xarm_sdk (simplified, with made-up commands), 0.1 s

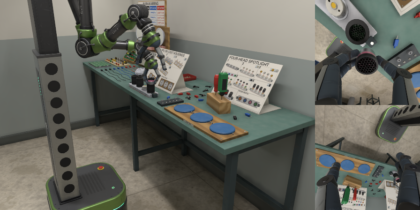R 279 -479 1128, 4 14 -99, -46 88 10, 126, tips 0 -75 146, 12 74 147, -12 74 147. L 498 -51 915, -1 0 -100, 64 -77 0, 35, tips 0 26 145, 12 -27 146, -12 -26 146. Base. Camera -295 -1602 1380, 45 83 -34, 88 -48 -2
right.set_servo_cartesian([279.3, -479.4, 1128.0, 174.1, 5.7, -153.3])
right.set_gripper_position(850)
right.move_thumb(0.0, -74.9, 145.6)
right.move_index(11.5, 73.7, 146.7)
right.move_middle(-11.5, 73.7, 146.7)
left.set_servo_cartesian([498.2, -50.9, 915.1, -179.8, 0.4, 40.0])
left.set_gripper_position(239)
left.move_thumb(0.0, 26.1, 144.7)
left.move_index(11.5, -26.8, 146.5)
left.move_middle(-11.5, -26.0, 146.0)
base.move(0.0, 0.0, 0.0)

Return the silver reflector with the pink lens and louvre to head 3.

right.set_servo_cartesian([279.4, -479.2, 1128.1, 174.2, 5.6, -153.3])
right.move_thumb(0.0, -74.8, 145.6)
right.move_index(11.5, 73.6, 146.8)
right.move_middle(-11.5, 73.6, 146.8)
left.set_servo_cartesian([507.8, 6.6, 917.5, -179.5, 0.3, 40.0])
left.set_gripper_position(139)
left.move_thumb(0.0, 18.6, 142.8)
left.move_index(11.5, -20.4, 145.0)
left.move_middle(-11.5, -20.5, 144.9)
